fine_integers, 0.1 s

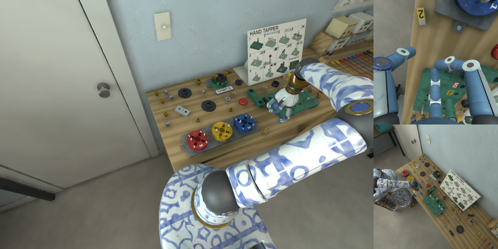R 298 -462 77, 1 -1 -100, 98 -21 1, 26, tips 0 -48 149, 7 3 136, -7 3 136. Base. Head -22 55. Camera 7 123 675, 53 -21 -82, -37 -93 0
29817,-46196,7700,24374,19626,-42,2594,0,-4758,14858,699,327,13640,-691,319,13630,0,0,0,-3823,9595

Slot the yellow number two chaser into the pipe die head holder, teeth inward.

28131,-43696,7676,24374,19614,-30,1456,0,-3220,14600,-501,-373,12940,509,-281,12930,1,12,0,-3823,9595
